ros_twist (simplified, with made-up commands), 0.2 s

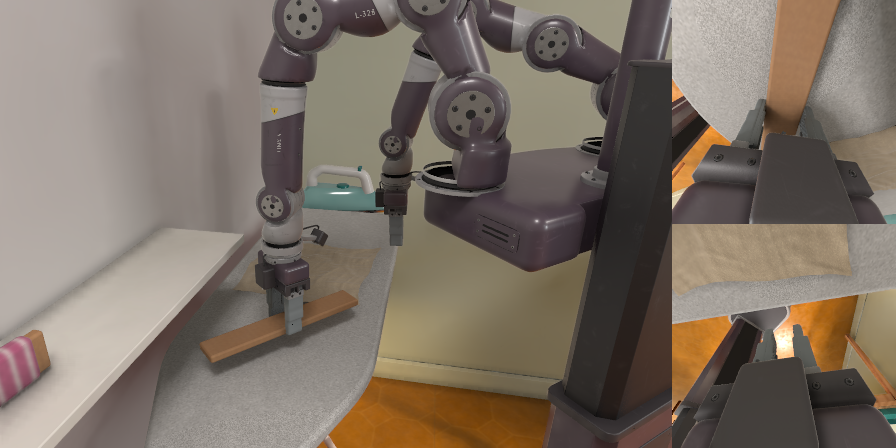R 367 70 969, -3 -4 -100, 78 -63 1, 26. L 233 410 934, 0 1 -100, 99 13 0, 49. Base. Camera -446 689 1410, 81 -46 -37, -49 -87 0

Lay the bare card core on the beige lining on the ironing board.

right_twist: {linear: {x: 0.000, y: 0.000, z: 0.000}, angular: {x: 0.00, y: 0.00, z: 0.00}}
right_gripper: {position: 0.026}
left_twist: {linear: {x: 0.151, y: -0.110, z: 0.007}, angular: {x: 0.00, y: 0.02, z: -0.72}}
left_gripper: {position: 0.046}
cmd_vel: {linear: {x: 0.000, y: 0.000}, angular: {z: 0.00}}
